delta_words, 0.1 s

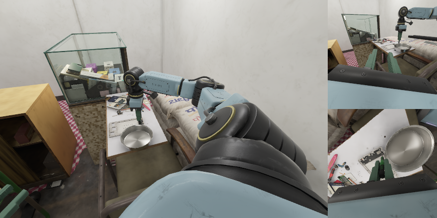R -123 430 554, 0 100 -1, 2 -1 -100, 12. L -363 363 165, 18 0 98, 95 26 -18, 30. Camera 1236, 0 57 82, 100 0 0

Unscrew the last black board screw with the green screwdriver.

R down 1 away 1 close 12 L right 0 tipaway 0
